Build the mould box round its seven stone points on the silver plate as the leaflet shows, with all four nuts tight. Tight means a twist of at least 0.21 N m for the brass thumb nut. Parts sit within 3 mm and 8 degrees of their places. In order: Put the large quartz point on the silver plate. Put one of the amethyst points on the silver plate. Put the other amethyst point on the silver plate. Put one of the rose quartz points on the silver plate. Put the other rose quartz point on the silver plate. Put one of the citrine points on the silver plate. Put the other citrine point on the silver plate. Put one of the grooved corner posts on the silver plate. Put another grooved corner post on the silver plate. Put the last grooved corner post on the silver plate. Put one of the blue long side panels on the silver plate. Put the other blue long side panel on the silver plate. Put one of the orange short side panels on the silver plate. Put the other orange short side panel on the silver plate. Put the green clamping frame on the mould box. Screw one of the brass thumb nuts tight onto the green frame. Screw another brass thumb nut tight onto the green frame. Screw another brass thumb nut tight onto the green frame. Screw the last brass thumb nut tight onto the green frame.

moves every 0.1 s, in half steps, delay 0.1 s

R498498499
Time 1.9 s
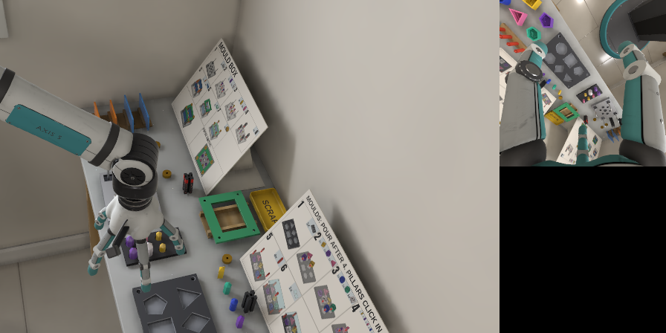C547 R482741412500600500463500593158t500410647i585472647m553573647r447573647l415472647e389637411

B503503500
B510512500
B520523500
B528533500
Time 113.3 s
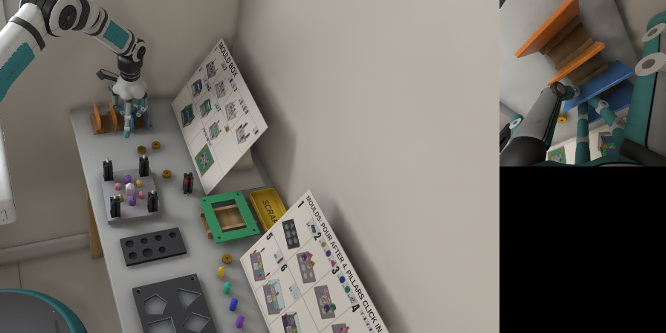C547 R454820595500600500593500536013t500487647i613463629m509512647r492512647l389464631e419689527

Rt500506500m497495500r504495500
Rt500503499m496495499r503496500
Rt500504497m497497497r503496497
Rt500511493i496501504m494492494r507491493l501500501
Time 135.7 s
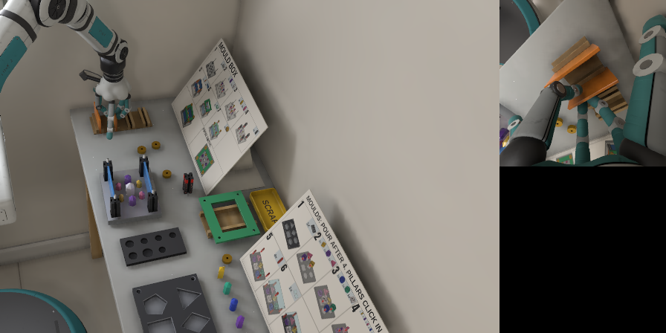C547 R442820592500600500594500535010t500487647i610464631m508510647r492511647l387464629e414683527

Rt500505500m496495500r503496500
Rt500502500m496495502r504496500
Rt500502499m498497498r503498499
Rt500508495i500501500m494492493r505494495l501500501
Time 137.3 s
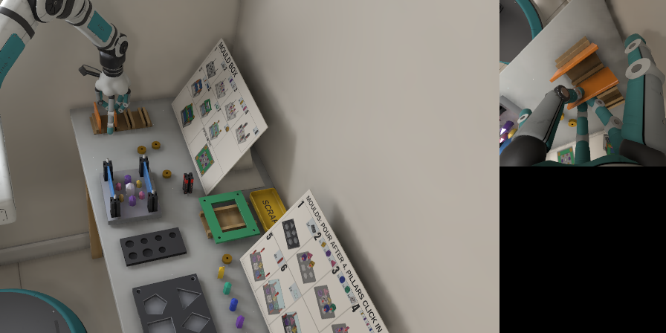C547 R443813590500600500592500538003t500491646i594469643m506507648r494507647l400467640e413678524

R534446414500432500500t500514491m490487490r508490492
R537456404500424500500t500515490m489486488r509489491
R539464400497422501500t500516490m488486488r509488491
R540470399498420499500i499500500
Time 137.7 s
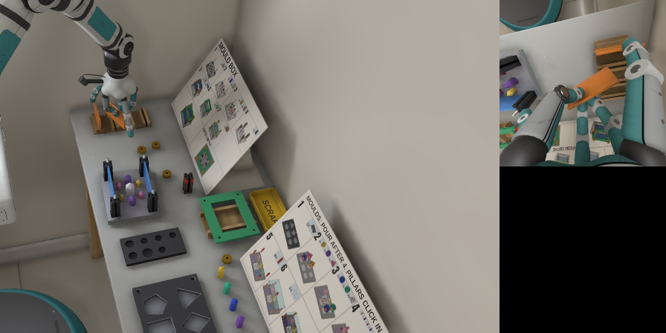C547 R451801570500600501558499581002t500492646i590471645m506507647r494507646l400468640e416661509

R541480397498418499500
R538490398498420499500
R538496402498422499500
R532496417500434500500
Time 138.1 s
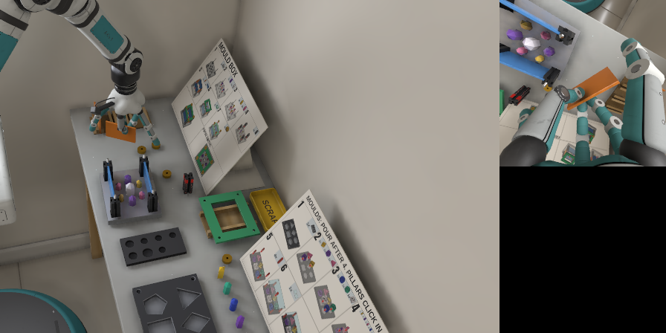C547 R458798551500600501509499600002t500492646i589471645m505507647r494507646l400468640e418656500

R523496437500452500500
R512498461498470499500
R504498484
Rt500513492m490487490r508490493
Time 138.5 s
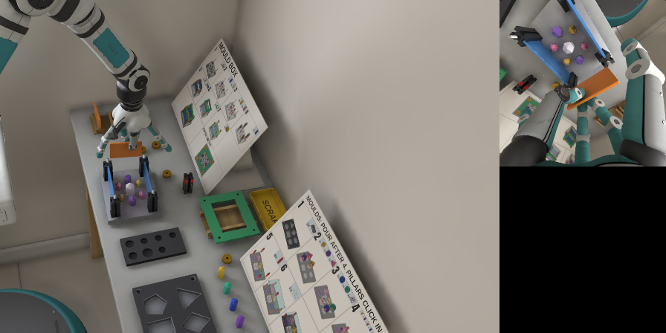C547 R464797537500600501470499595002t500492646i589471645m505507647r494507646l400468640e420653493

Rt500511494m491489492r506492495
R499498497
R499500497t500511493m491489491
R499506497501498498500
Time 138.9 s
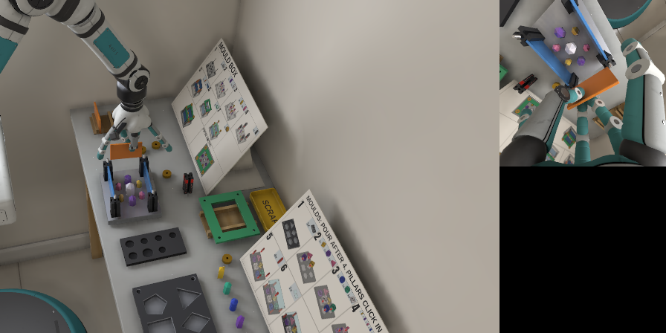C547 R464797537500600500470500595003t500492646i589471645m506508648r493508647l400468640e420653493

R501508498503498499500
R499508497
R499508497
R499510497
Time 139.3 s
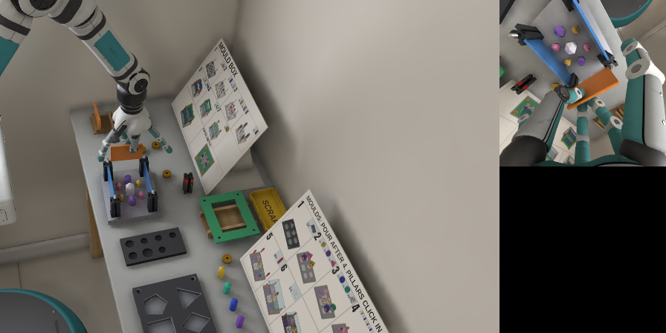C547 R464800537500600501469499595003t500491646i589471645m505507647r493507647l400468640e421654494

R498510499
R499508497
R499508497
R499508497
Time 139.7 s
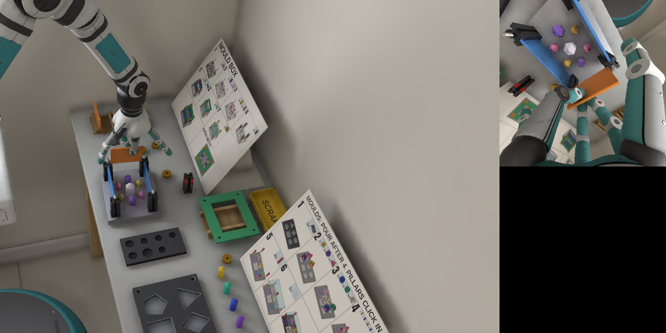C547 R464802537500600501470499595003t500491646i589471645m505507647r493507647l400468640e422655495

R499506497
hold
hold
hold
R499520497
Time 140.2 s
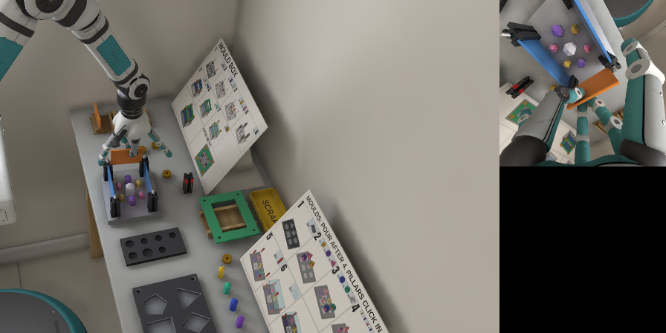C547 R464803537500600501470499595003t500491646i589471645m505507647r493507647l400468640e423656496

R499544497
R498550499
R498542499
R497530496
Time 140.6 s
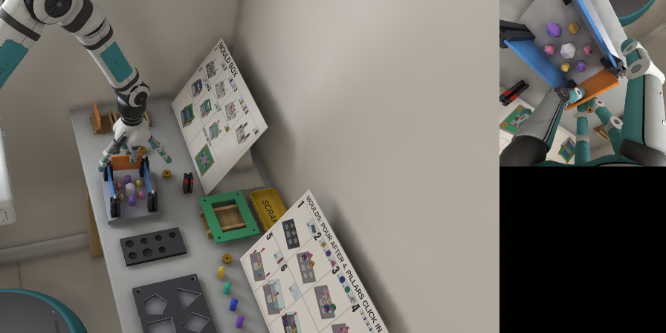C547 R464811537500600501470499595003t500491646i589471645m505507647r493507647l400468640e427661499

R497520496
R499508497
R499502497
R499498497501500498500
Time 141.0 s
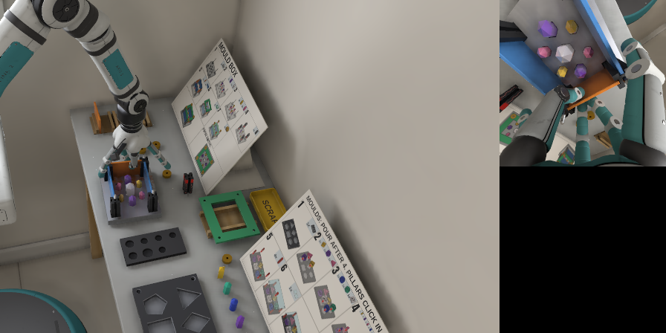C547 R464816537500600501470499595003t500491646i589471645m505507647r493507647l400468640e429664501

hold
hold
Rt500508496m493491494r505494496
Rt500503499m497497498r502498499
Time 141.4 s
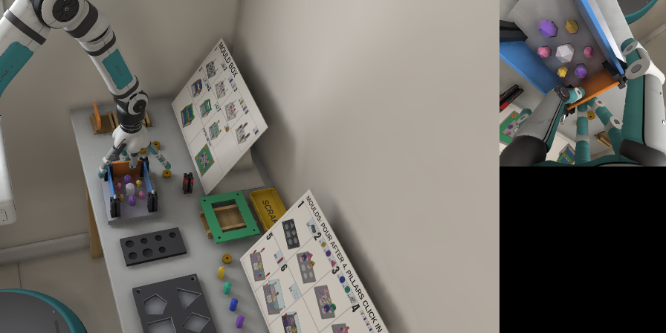C547 R464816537501600501470499595003t500491646i589471645m505507647r493507647l400468640e429664501

Rt500499500m500501500r500501500
hold
Rt500499499m500500499r499501499
Rm500500499
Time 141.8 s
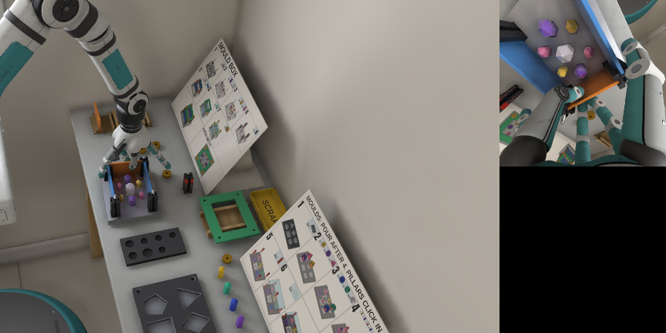C547 R464816537501600501470499595006t500490647i589471645m507509648r493509647l400468640e429664501

Rt500497499i502499499m502502499r498502499l499500499
Rt500493500i509497495m504505499r497505500l495498496
Rt500491500i513496493m505507499r496507500l492498494
Ri517494489m504506500l491497493
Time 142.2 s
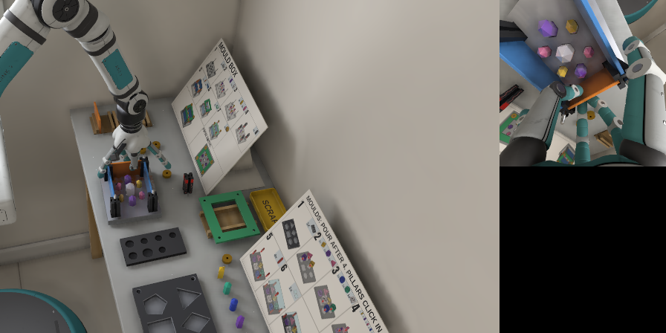C547 R464816537501600501470499595014t500485646i593470643m509511647r491512646l398467638e429664501

Ri514495490l492497493
Ri510497492
R499494497i507498495l496499496
R499476497
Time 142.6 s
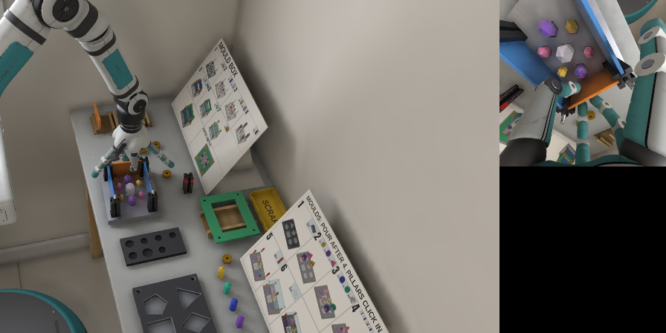C547 R464816537501600501470499595025t500480646i609464632m512516647r488516646l391464632e428664501

R496454503500504500500
R479444525502524501500i501500499
R460448549501546503500
R448462570499564502500
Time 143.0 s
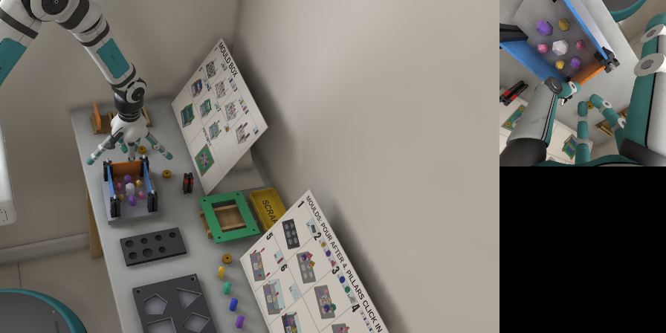C547 R460806543501600502487498599025t500480646i612464630m512516647r488516646l391465633e422658500

R442476580499572502500
R439490583499576502500
R437498582501578503500
R436506584502580501500
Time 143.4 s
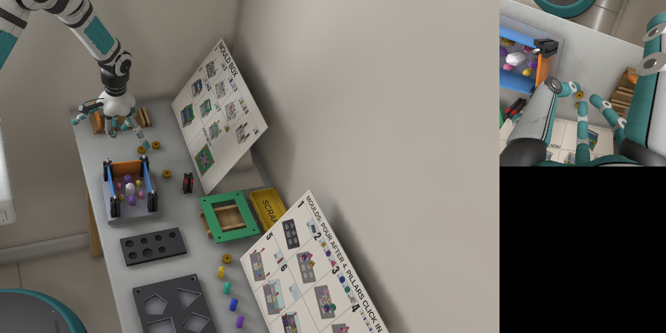C547 R448803559501600500535500594025t500480646i613464629m512516647r488516646l391465633e416658505

R438514584502580501500
R440520581501576503500
R443522576501570503500
R454518559500558500500
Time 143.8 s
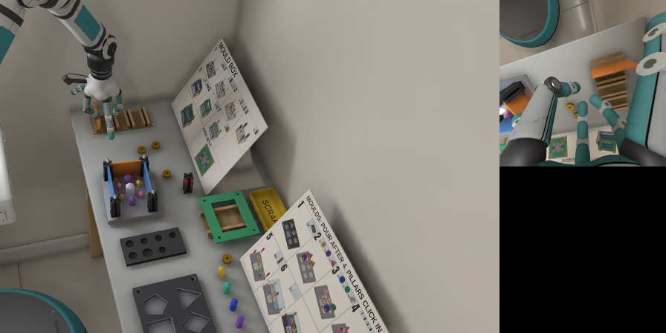C547 R435807578500600500581500559025t500480646i613464629m512516647r488516646l391465633e409665516

R468512542500542500500
R482506520502522501500
R494500506
hold
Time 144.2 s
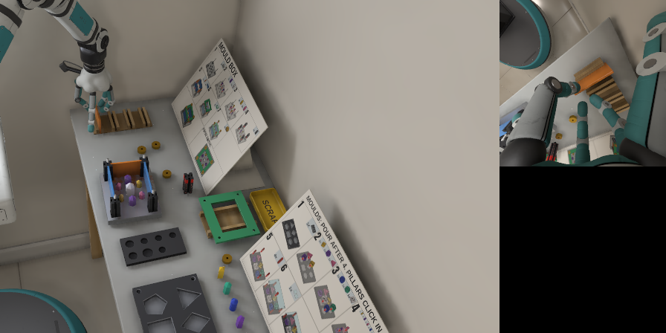C547 R429809586500600499593500536025t500480646i613464629m512516647r488516646l391465633e406670522

R499498497
hold
R502508501
R506522506500502500500
R506532506
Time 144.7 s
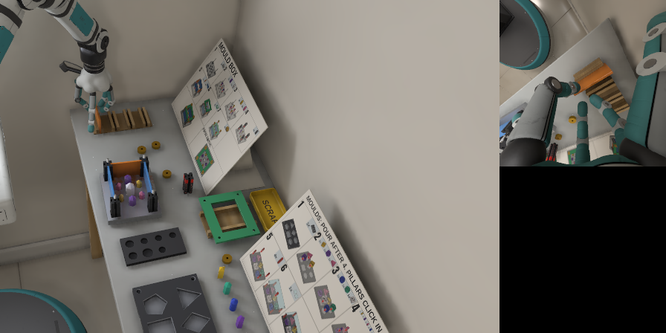C547 R430810586500600500593500536025t500480646i613464629m512516647r488516646l391465633e406671522

R503534504
R498530499
R498526499
R498514499501500498500
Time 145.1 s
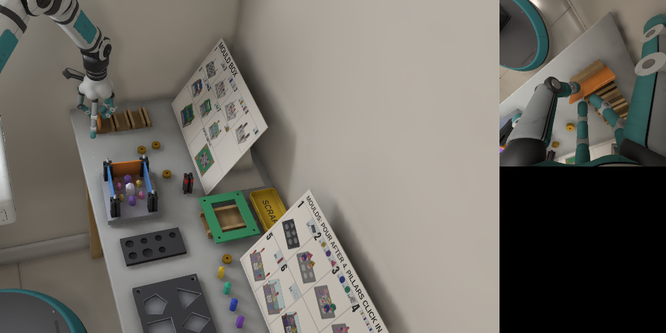C547 R431818587499600500594501535025t500480646i611464631m512516647r488516646l391465633e408677525

hold
Ri503500498
R498498499i503500497
Ri504499497m499499500r501500500
Rt500503501i503499498m497496500r503497500
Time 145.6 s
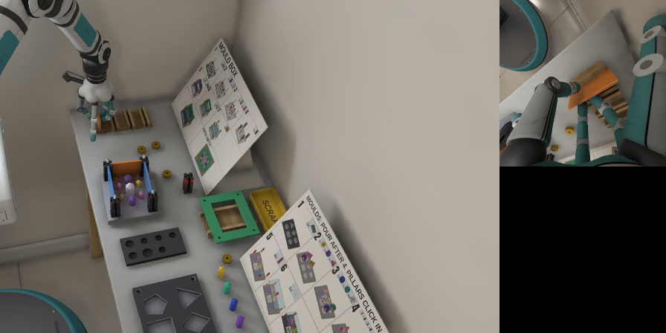C547 R431820587500600500593500536025t500480646i610464631m512516647r488516646l391465633e408678526

Rt500504501r503496500
Rt500504500m497495500
Rt500506500m497495500r503496500
Rt500506500m497495500r503496500
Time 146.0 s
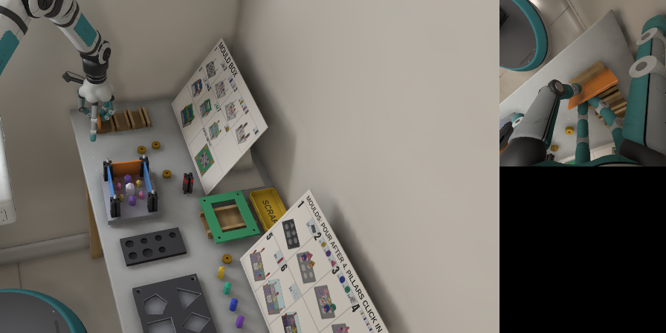C547 R431820587500600500593500535016t500484647i610464632m509512647r491513647l391465633e408678526

Rt500505500m496495500r503496500
Rt500506500m496495500r503495500
Rt500506500m495494502r503495500
Rt500501499m497497500r504495500
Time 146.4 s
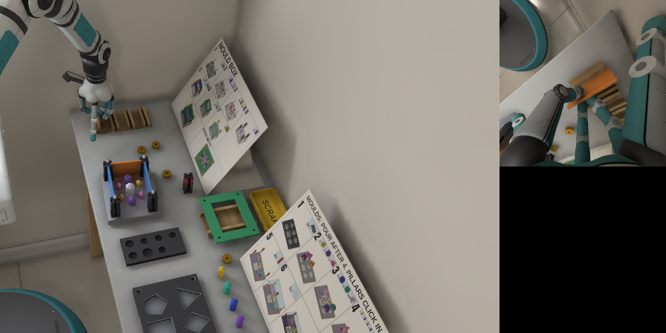C547 R431820587500600500594500535006t500490648i610464632m506508649r493509648l391465633e408678526

Rt500503498m496495497r505494501
Rt500510494i501500499m492489491r506493494l498499498
Rt500517490i498501501m489486489r509489489l501500501
R499498497t500520488i495502504m487483487r511487486l504501503
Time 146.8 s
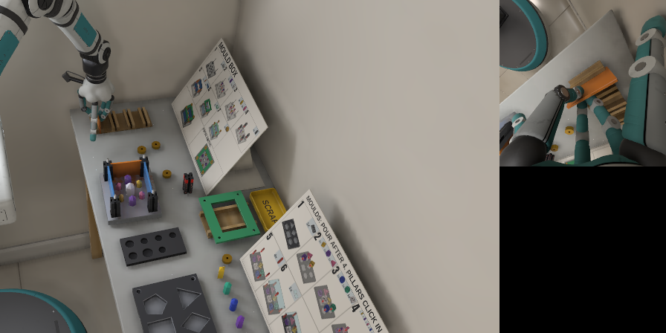C547 R431820587500600500593500536003t500490647i609464632m506507649r494507650l391465633e408678526

Rt500515491i494502505m490486490r509489490l506502505
R500480496t500512493i496502503m491487491r508490492l506502505
R500458496i498501502l506502505
R508444477500512500500l504501503
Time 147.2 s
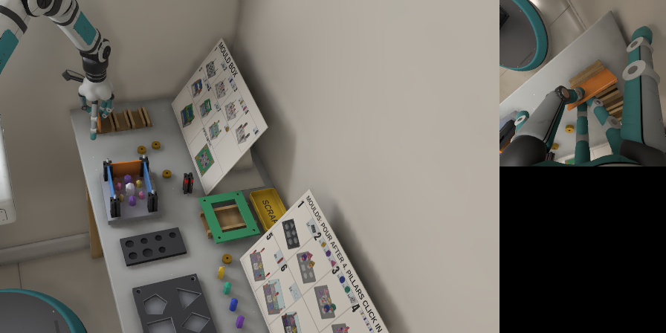C547 R431817587500600500594500535003t500492647i601467639m505507649r493508648l397467638e408677526

R519440453500526500500
R529446431500538500500
R534454416500544500500t500513492i499500500m490485490
R539460407500548500500m490486490r508491493
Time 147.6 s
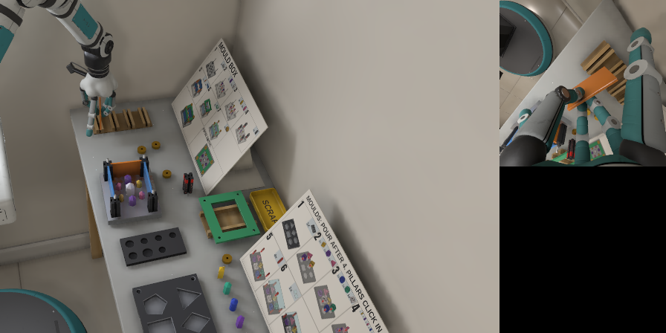C547 R435806576500600500599500515003t500492647i600467640m505507649r493508648l400467640e408666517

R539460407500550500500i498501501
R538462407497552501500i495502503m490485489
R538462407497550501500t500515491i494502503m489484488r509489492
R540466406498550499500t500516489m488482486r510488490
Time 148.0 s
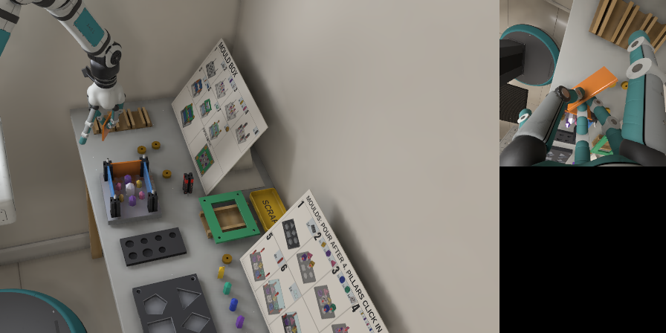C547 R444798556500600500597500476003t500492647i597469642m505507649r493508648l400467640e411655504

R540472406498552499500t500517489i496501502m487482486l501500500
R539476403500552500500i496501502
R539480403500552500500
R540482401498552499500i497501501m487481486l504501502
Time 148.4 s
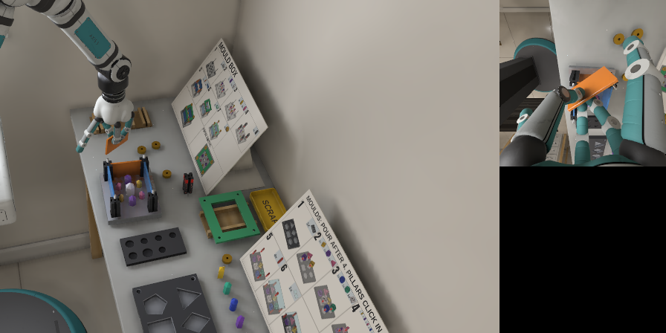C547 R453792536500600501581501441002t500492646i591470644m505507649r493508647l401468640e412648491

R542484402498552499500l505502503
R542486402498554499500r510488491l506502503
R541488404498552499500t499517489m487481485l505502503
R534506416498546499500
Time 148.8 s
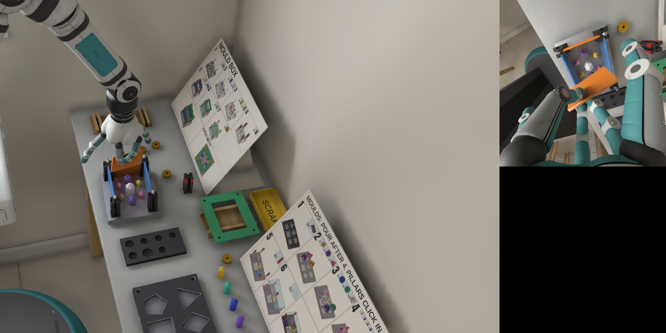C547 R462789514500600500551500414002t500492646i589471645m505507649r493508648l406469643e414644480

R528528433498536499500t499517489r510489491l504501502
R516540459498522499500
R505540482
R500526496t499516490m488482486r509490492l501501500
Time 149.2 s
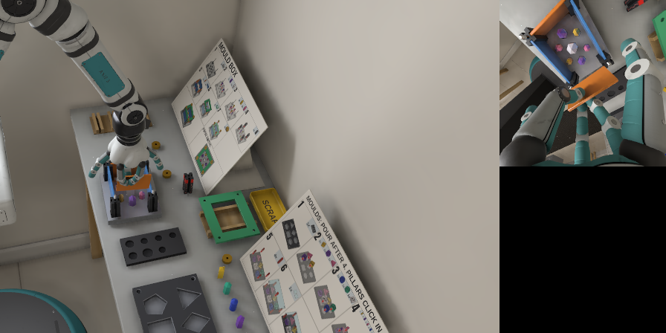C547 R467795502500600500530500405002t500492646i589471645m505507649r493508648l410471645e419645476

Rt499512493m490485489r507493495
R497498496500500500500t499512493m489484489
R497498496t499512493
Rt499512493m490484489r509489492
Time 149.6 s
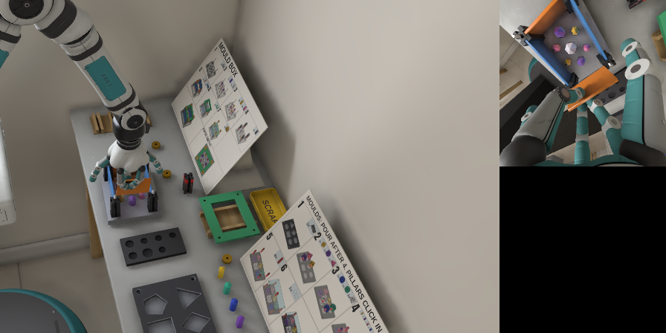C547 R467798502500600500530500405003t500492647i589471645m505508649r493508648l411471645e422647477

R499502497498500495500
R498506499496500491500
R498508499497500489500t499513492m489484488r509490492
R498508499497500489500
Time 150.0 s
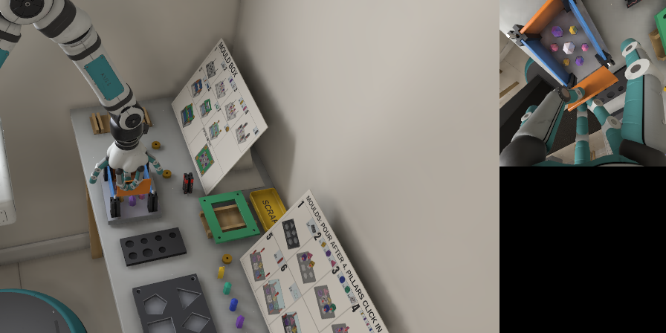C547 R467799502504600498530497405003t500492647i589471645m505507649r493508648l411471645e421647478

R496506498
R496508498499500497500
R499510497
R499510497
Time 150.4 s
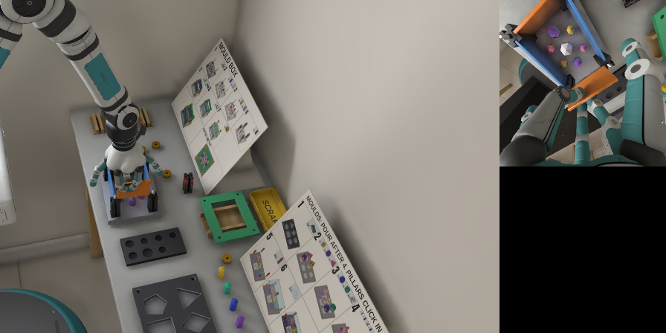C547 R466801503508600496529494405002t500492647i589471645m505507649r493508648l411471645e422648480

R499508497
R499508497
hold
hold
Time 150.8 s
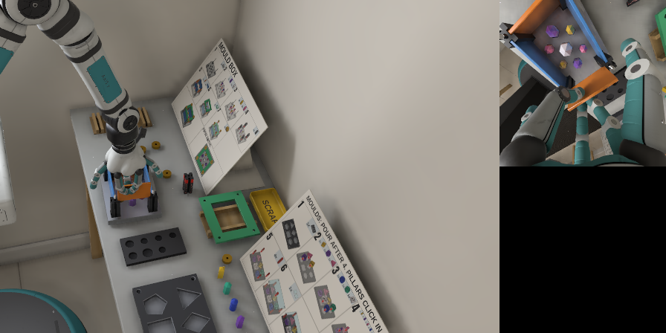C547 R467803502508600496530494405002t500492647i589471645m505507649r493508648l411471645e423649481

Rt499513492m490483488
hold
R499500497
R499518497
R499540497t499513492
R499548497t499513493
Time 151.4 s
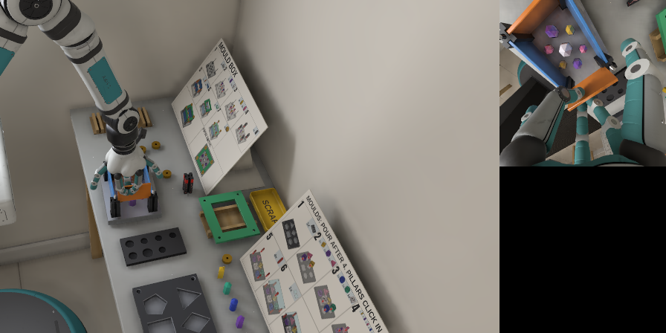C547 R467806502508600496529494405002t500492647i589471645m505507649r493508648l411471645e427652483

R499544497
R499534497t499513493m491483488r510490492
R497524496t499513492
R496512498t499513492
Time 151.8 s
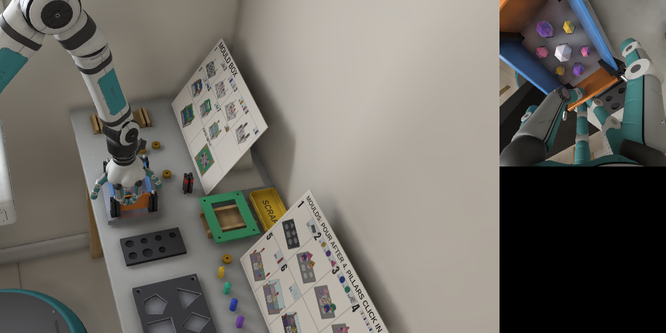C547 R467815502508600496530494405002t500492647i589471645m505507649r493508648l411471645e432657486

Rt499513492
hold
R499498497
hold
Rt499510494m492485490r508492493
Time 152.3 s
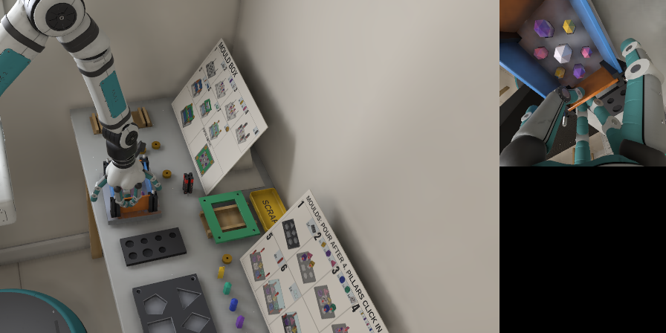C547 R466816502508600496529494405002t500492647i589471645m505507649r494508648l411471645e433658486

Rt500504497m497493496r503496497
Rt500499500m500500499r500501500
Rm501501499
Rr500501500
Rt500499500m501501499r500501500
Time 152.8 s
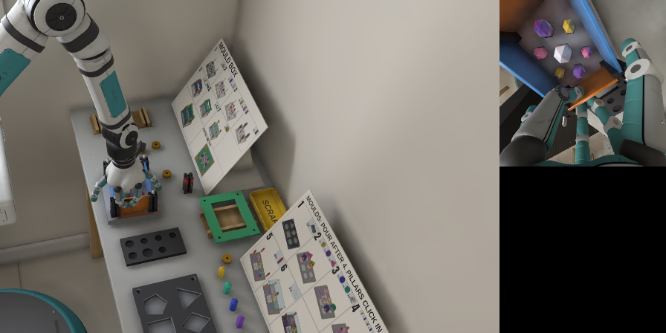C547 R466816502508600496530494405007t500490647i589471645m507509649r493510648l411471645e433658486

Rt500498499m501501499r499501499
Rt500494499i506498497m503504499r497504499l494498497
Rt500491500i513496493m504506499r496506499l487496493
Rt500490500i513496492m505508499r494508500l487496492
Rt500489500i513496492m506509499r494509500l487496492
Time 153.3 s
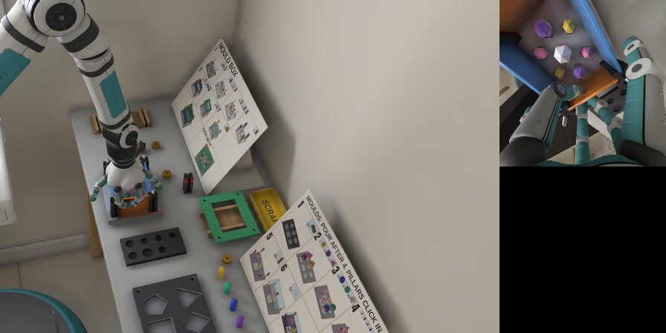C547 R466816502508600496530494405014t500485646i594469643m509512648r491512647l406470643e433658486

Rt500489500i511496492m507509500r493510500l489496492
Rt500489500i509497493m507510500r493510500l491497493
Rt500489500i507498494m507510500r493510500l494498494
Rt500489500m507510500r493510500l496498496
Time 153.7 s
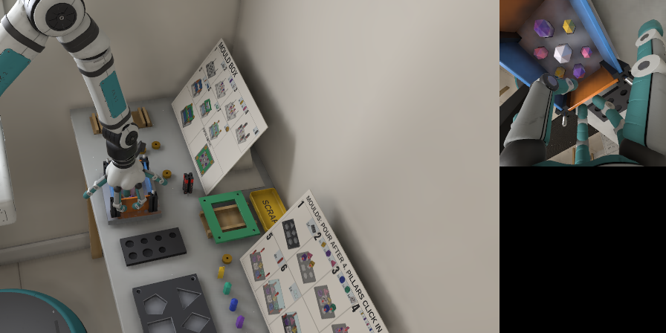C547 R466816502508600496530494405040t500472647i608465633m516522647r483523647l392465633e433658486

Rt500489500m507510500r493510500
Rt500488500m507510500r493510500
Rt500488500m507510500r493510500
Rt500488500m507510500r493510500
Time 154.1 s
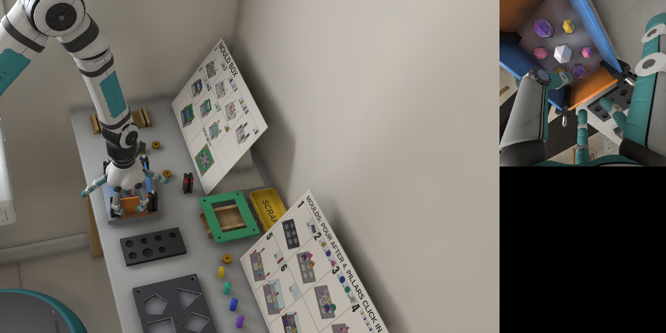C547 R466816502508600496530494405071t500456647i612464630m525535647r474535647l388463629e433658486

Rt500489500m507510500r493510500
Rt500489500m507510500r493510500
Rt500489500m507510500r493510500
Rt500489500m507510500r493510500
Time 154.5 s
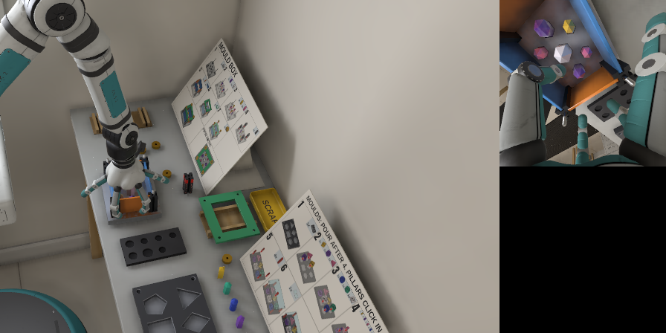C547 R466816502508600496530494405099t500442647i612464630m533546647r466547647l388463629e433658486

Rt500489500m507510500r493510500
Rt500488500m507510500r493510500
Rt500488500m507510500r493510500
Rt500488500m507510500r493510500
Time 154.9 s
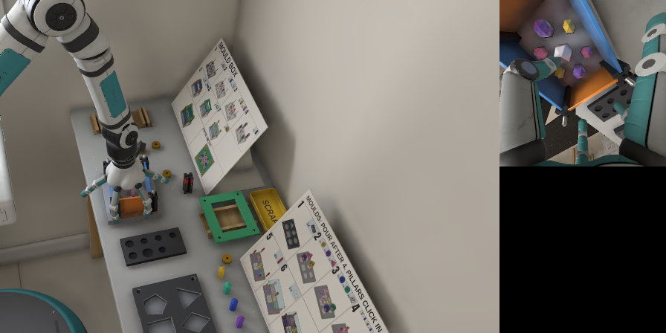C547 R466816502508600496530494405124t500430647i612464630m540556647r459557647l388463629e433658486

Rt500490500m507509499r493509499
Rt500491500m506508499r494507499
hold
hold
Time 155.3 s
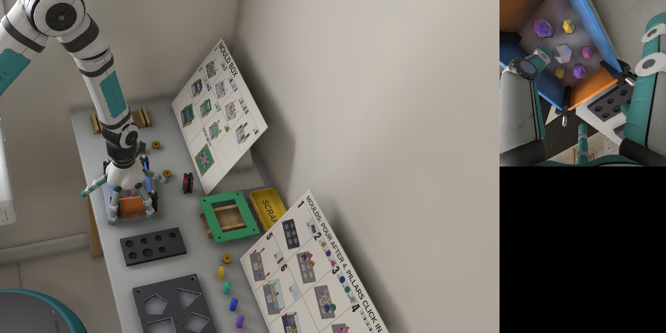C547 R466816502508600496530494405154t500415647i612464630m549568647r450569647l388463629e433658486

Rr500501500
hold
hold
hold
R499482497
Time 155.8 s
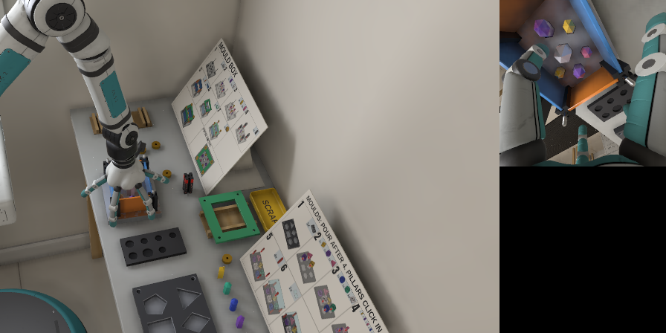C547 R466816502508600496530494405157t500413647i612464630m550570646r449570646l388463629e433658486

R504462497500498500500
R528458499499482502500
R558466502498462504500
R585478503497448505500
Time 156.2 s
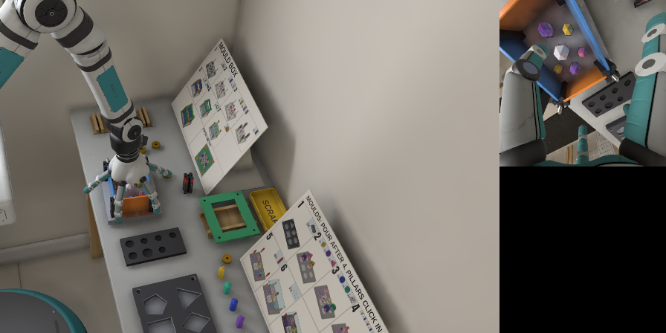C547 R471810503508600497539494408157t500413647i612464630m550570646r449570646l388463629e430654484

R596486504497440505500
R600490505498436504500
R600492505498434504500
R598496504498434504500
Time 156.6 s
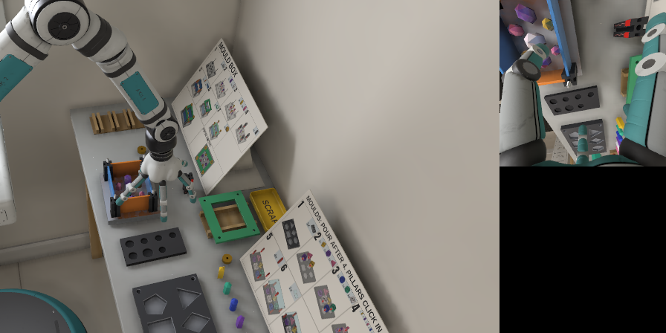C547 R494807504505600498579495439157t500413647i612464630m550570646r449570646l388463629e439660481

R597504505498436504500
R598510504498436504500
R597516505501436503500
R597520503501438503500
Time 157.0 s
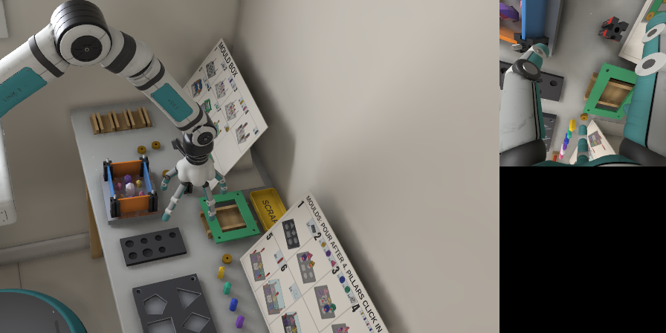C547 R516809505502600499599498484157t500413647i612464630m550570646r449570646l388463629e449672481

R596522504501438503500
R591520504502440501500
R582520504502446501500
R556524501500464500500
